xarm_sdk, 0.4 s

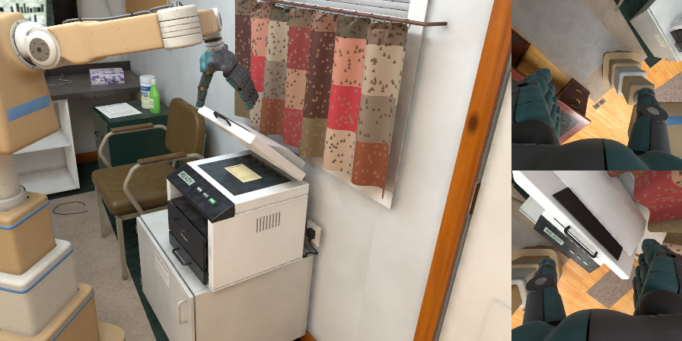R 424 -592 665, 17 -16 -97, 2 -99 16, 156, tips 0 -96 181, 43 93 184, 14 93 184, -14 93 184, -43 93 184. L 282 336 804, 0 0 -100, 0 -100 0, 156, tips 0 97 180, 43 -93 183, 14 -93 183, -14 -93 183, -43 -93 183. Camera -1019 -1054 1093, 88 21 -42, 25 -97 3
right.set_servo_cartesian([423.7, -591.7, 665.2, 170.4, -9.3, 2.7])
right.set_gripper_position(850)
right.move_thumb(0.0, -95.9, 180.6)
right.move_index(42.7, 93.0, 183.6)
right.move_middle(14.2, 93.0, 183.6)
right.move_ring(-14.2, 93.0, 183.6)
right.move_little(-42.7, 93.0, 183.6)
left.set_servo_cartesian([282.2, 335.7, 804.1, -179.8, 0.1, 0.0])
left.set_gripper_position(850)
left.move_thumb(0.0, 96.6, 180.2)
left.move_index(42.7, -93.4, 183.4)
left.move_middle(14.2, -93.4, 183.4)
left.move_ring(-14.2, -93.4, 183.4)
left.move_little(-42.7, -93.4, 183.4)

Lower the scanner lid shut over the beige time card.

right.set_servo_cartesian([441.0, -588.9, 618.9, 164.5, -12.2, 16.7])
right.move_thumb(0.0, -95.8, 180.6)
right.move_index(42.7, 92.8, 183.7)
right.move_middle(14.2, 92.8, 183.7)
right.move_ring(-14.2, 92.8, 183.7)
right.move_little(-42.7, 92.8, 183.7)
left.set_servo_cartesian([282.2, 336.3, 803.9, -179.7, 0.1, 0.0])
